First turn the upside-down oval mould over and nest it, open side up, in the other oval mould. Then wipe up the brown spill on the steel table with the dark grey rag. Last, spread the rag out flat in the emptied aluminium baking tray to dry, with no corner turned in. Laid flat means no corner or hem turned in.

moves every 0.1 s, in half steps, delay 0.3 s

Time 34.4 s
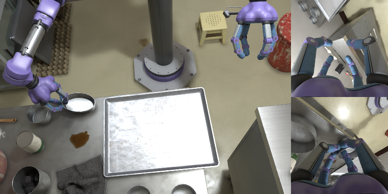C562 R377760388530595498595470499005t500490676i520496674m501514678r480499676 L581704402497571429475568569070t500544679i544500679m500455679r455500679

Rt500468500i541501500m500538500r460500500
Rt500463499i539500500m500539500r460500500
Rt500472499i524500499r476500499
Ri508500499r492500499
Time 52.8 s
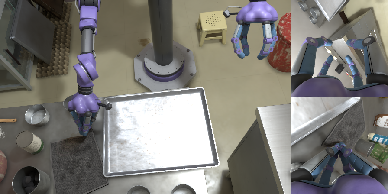C562 R409757352480576439416455471000t500493682i511499684m501507682r489502682 L581704402497571429475568569070t500544679i544500679m500455679r455500679

R504476504m499498496
R502488502i494501495r506499497
R502496500t500506496i489501493m498491494r510499494
Rt500504497i491501495m499494496r507499496
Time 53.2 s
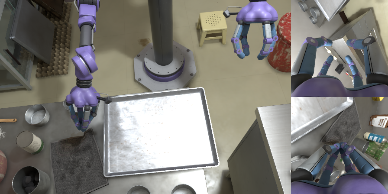C562 R410747354480577439416455471000t500491681i513500684m501510682r488501682 L581704402497571429475568569070t500544679i544500679m500455679r455500679

Rt500504497m499493496r507499496
Rt500505497i489501494m499492495r509499495
Rt500506497m499491495
R500500500500498500500t500501499i494500496m499496497r505499497
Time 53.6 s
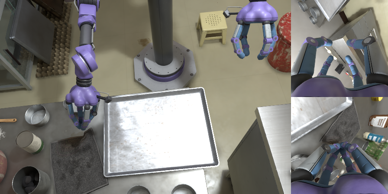C562 R411746354480577439416455471000t500491680i513500682m501511681r488501681 L581704402497571429475568569070t500544679i544500679m500455679r455500679

R498502498500496500500t500487501i514501500m499515500r485500500
R496504496500492500500t500462501i532501499m499539502r462500502
R497508494502488500500t500462500i535501500m499539500r460500499
R497510494502484500500i528500498m500528498
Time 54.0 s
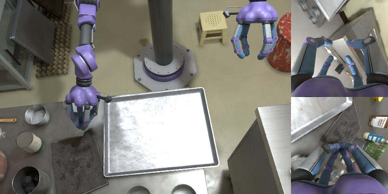C562 R411746354481577439416455470001t500490680i513500682m501511680r488501681 L581704402497571429475568569070t500544679i544500679m500455679r455500679

R497512492502480498500t500488497i516499498m500513497
R495512491502478498500t500495499m500506499
R493512489500478500500
R495512489500478500500i501500500m500501500r500499500
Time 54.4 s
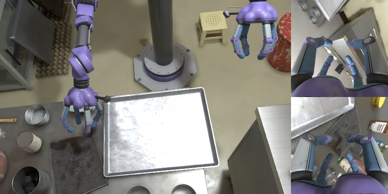C562 R410748353487577438420455461078t500451680i548501680m500549679r449501680 L581704402497571429475568569070t500544679i544500679m500455679r455500679

R495512489502478500500
R495512489502478500500
R495512489502478500500
R495512489502478500500
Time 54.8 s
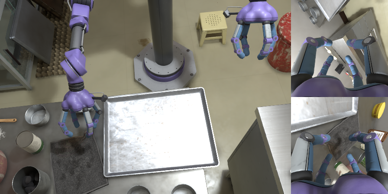C562 R410751351495578437426455450086t500447679i553500679m500553679r446500679 L581704402497571429475568569070t500544679i544500679m500455679r455500679

R495512491502478498500
R495512491502478498500
R495512489502478500500
R495512489502478500500
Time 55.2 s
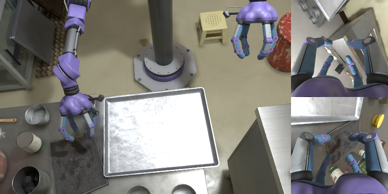C562 R409754348507579439437456436086t500447679i553500679m500553679r447500679 L581704402497571429475568569070t500544679i544500679m500455679r455500679

R495512489502478500500
R495512489502480500500
R495512489502480500500
R495512489502480500500
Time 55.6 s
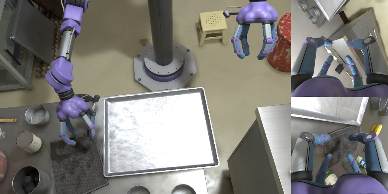C562 R408756346517580442448457426086t500447679i553500679m500553679r447500679 L581704402497571429475568569070t500544679i544500679m500455679r455500679

R495512491502480500500
R499508494502484500500
R498506496500490500500
hold
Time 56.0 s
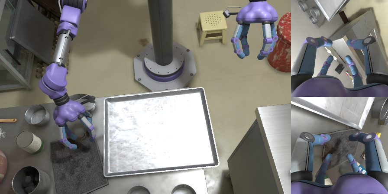C562 R408759344525581446460458418086t500447679i553500679m500553679r447500679 L581704402497571429475568569070t500544679i544500679m500455679r455500679

hold
hold
hold
R496514498500504500500t500494500i505500500m500506500r495500500
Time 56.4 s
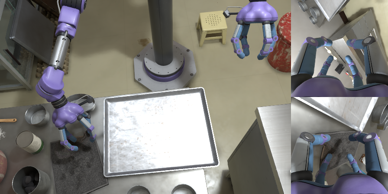C562 R407760343529581448465458416086t500447679i553500679m500553679r447500679 L581704402497571429475568569070t500544679i544500679m500455679r455500679

R494528495500506500500t500490500i510500500m500510500r491500500
R496528498
R498516500500502500500
R500510500i502500500r495500500
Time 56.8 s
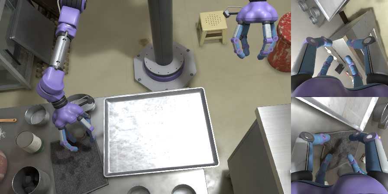C562 R407762343528581448464458417092t500444679i556500679m500556679r444500679 L581704402497571429475568569070t500544679i544500679m500455679r455500679

R500510498t500496500
R500508498t500495500r494500500
R502506498r494500500
R502506498t500495501r493500500
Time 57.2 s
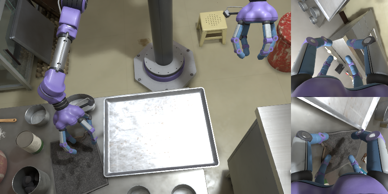C562 R407764342527581448463459417102t500440678i562500679m500562679r441500679 L581704402497571429475568569070t500544679i544500679m500455679r455500679

R500506498r494500501
Rt500495501
R500506500t500496501r495500501
hold
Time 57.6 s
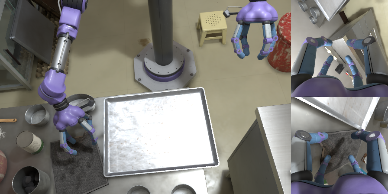C562 R407764342527581448463459417105t500438678i562500679m500563679r438500678 L581704402497571429475568569070t500544679i544500679m500455679r455500679

hold
R500510504t500504501i495500500m500495500r503500501
Rt500504500r504500500
R498512504t500505500i495500500m500495500r505499500
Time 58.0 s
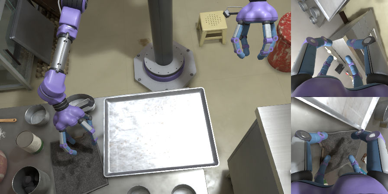C562 R407763341527581448463459417106t500437679i562500679m500563679r437500678 L581704402497571429475568569070t500544679i544500679m500455679r455500679

R498510504t500505500i495500500m500495500r505499500
R497510506t500504500i495500500m500495500r504499500
R497510506t500504501i495500500m500495500r504499501
R497508506t500504501i495500500m500495500r504498501
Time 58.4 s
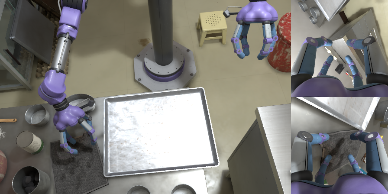C562 R407764342527581448463459417094t500444678i558500679m500558679r442501678 L581704402497571429475568569070t500544679i544500679m500455679r455500679

R497508506t500504501i495500500m500495500r504498501
R497510506t500505500i495500500m500495500r505498500
Rt500505500i495500500m500495500r505498500
R499508506t500505500i495500500m500495500r505498500
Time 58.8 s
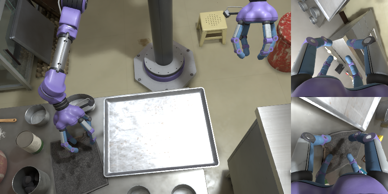C562 R406765343527581448463458417081t500451679i551500679m500552679r448502679 L581704402497571429475568569070t500544679i544500679m500455679r455500679

R499508506t500504500i495500500m500495500r504498500
R497508506t500504500i495500500m500495500r504498500
Rt500504501i495500500m500495500r504498501
R497508506t500503501i495500500m500495500r503498501
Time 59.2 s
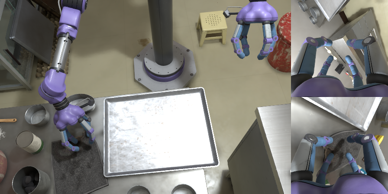C562 R406766343527581447463458417067t500459678i545500679m500545679r454502678 L581704402497571429475568569070t500544679i544500679m500455679r455500679

Rt500504501i495500500m500495500r504498501
R499508506t500505500i495500500m500495500r504498500
Rt500505500i495500500m500495500r504498500
R499506506t500505500i495500500m500495500r504498500
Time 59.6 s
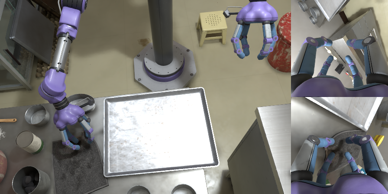C562 R405766344527581447463458417055t500465679i539500679m500540679r460502678 L581704402497571429475568569070t500544679i544500679m500455679r455500679

R499506506t500504501i495500500m500495500r504498501
R497506506t500504500i495500500m500495500r503498501
R498506504t500505500i494500500m500495500r504498501
R500508504t500505500i494500500m500495500r504498500
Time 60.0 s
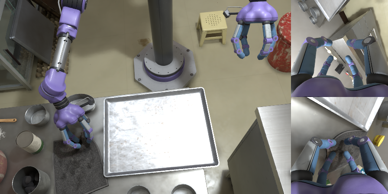C562 R405767345527581447463458417042t500472679i534500679m500534679r466502678 L581704402497571429475568569070t500544679i544500679m500455679r455500679

R499506506t500504500i494500500m500495500r505498500
R499506506t500504500i494500499m500495499r504498500
R500506504t500504501i494500500m500494500r504498501
R500506504t500504501i495500500m500495500r504498501
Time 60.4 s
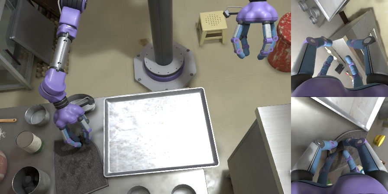C562 R405768345527581447463458417030t500478679i527500679m500528679r472502678 L581704402497571429475568569070t500544679i544500679m500455679r455500679

R499506506t500505500i495500500m500495500r504498500
R499506506t500506500i494500500m500495500r505497500
R500506504t500505500i494500500m500495500r505497500
R498506504t500505500i494500500m500494500
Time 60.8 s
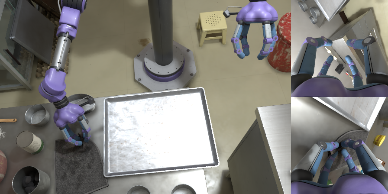C562 R405768346527581447463458417019t500483679i521500679m500522679r477503679 L581704402497571429475568569070t500544679i544500679m500455679r455500679

R497508506t500506499i493500499m500494499r505497500
Rt500507499i493500499m500493499r506497500
R497508506t500502499i493500499m500493499r504496500
R497510506i491500500m501492499r501496499
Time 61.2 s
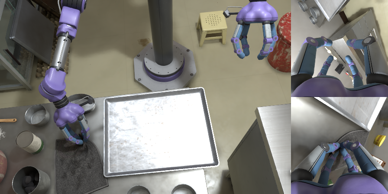C562 R404768347527580447463458417008t500489680i514500680m500517680r481503679 L581704402497571429475568569070t500544679i544500679m500455679r455500679

R497512506i490500500m501495498
R497512506502500500500t500504498i489500498m501493497r504496498
Rt500513493i481500487m501482489r517496492
R497510506t500521487i469500476m501470480r528495483
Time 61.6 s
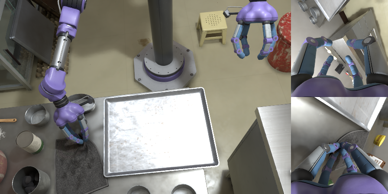C562 R404768347527580447463458417006t500489680i512500683m499515682r482504680 L581704402497571429475568569070t500544679i544500679m500455679r455500679

Rt500526482i462499467m501462472r536495475
Rt500525483i463499470m501463473
Rr534494476
hold
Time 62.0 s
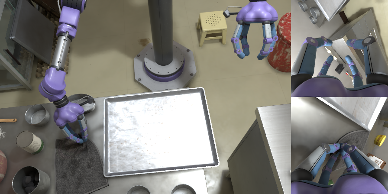C562 R404769347527580447462458417002t500491679i509502681m499513680r484506679 L581704402497571429475568569070t500544679i544500679m500455679r455500679

hold
R500500504
R500492504
R500480502
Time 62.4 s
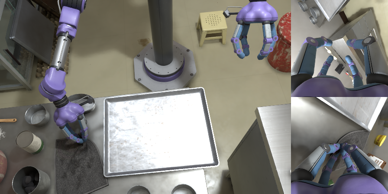C562 R404769348527580447462458417001t500492679i509502681m499513680r485506679 L581704402497571429475568569070t500544679i544500679m500455679r455500679

R502464502
R508448503
R513438506
R517432506
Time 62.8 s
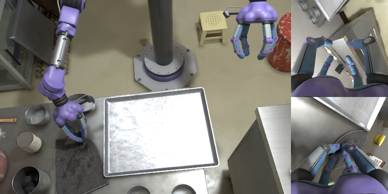C562 R404766348527581447463458417001t500492679i509502681m499513680r485506679 L581704402497571429475568569070t500544679i544500679m500455679r455500679

R517434508
R513440506
R511450505
R510464503
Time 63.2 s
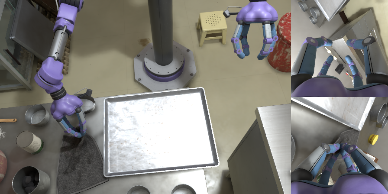C562 R407753349527581447463458417001t500492679i509502681m499513680r485506679 L581704402497571429475568569070t500544679i544500679m500455679r455500679

R506478501
R502490500
R500496500
hold
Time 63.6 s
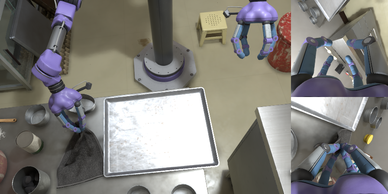C562 R409743350527581447463458417001t500492679i509502681m499513680r485506679 L581704402497571429475568569070t500544679i544500679m500455679r455500679

hold
hold
R502498500 L493506495500504502500
R502494500 L485514490502508504500
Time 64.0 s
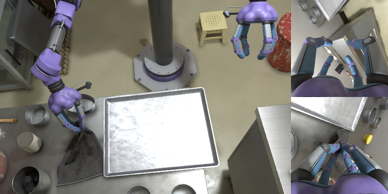C562 R409742350527581448463459417001t500492679i509502681m499513680r485506679 L581704402497571429475568569070t500544679i544500679m500455679r455500679

R506488501 L477522487502512504500
R508482503 L472528485501514506500
R512472503 L468532484501514506500
R516462502 L468530484501514506500
